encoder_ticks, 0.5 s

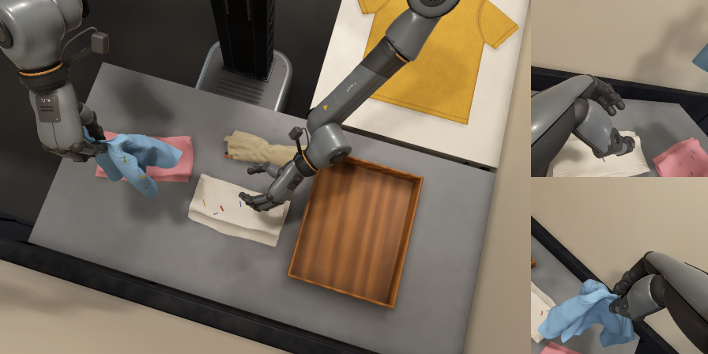R joints 131 50 -117 104 95 -39 68, 624 11 509, 0 10 -99, 97 25 2, 0, tips 16 36 124, 24 53 125, 6 51 126, -13 48 121. L joints 42 84 -84 104 55 16 85, 565 258 228, 8 -81 -58, -100 -10 0, 46, tips 16 -15 123, 26 -78 125, 6 -78 124, -15 -78 121. Torso joints 819. Base. Camera 721 349 1165, -19 -6 -98, -30 95 0
3537,2619,718,3236,3133,1605,2826,0,16,36,124,24,53,125,6,51,126,-13,48,121,2529,3005,1089,3236,2671,2230,3010,46,16,-15,123,26,-78,125,6,-78,124,-15,-78,121,819,0,0,2048

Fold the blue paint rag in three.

3552,2594,727,3237,3154,1595,2839,0,20,66,112,23,37,118,6,40,121,-13,48,121,2528,3005,1090,3236,2671,2230,3009,46,16,-15,123,27,-78,125,6,-78,124,-16,-78,121,819,0,0,2048
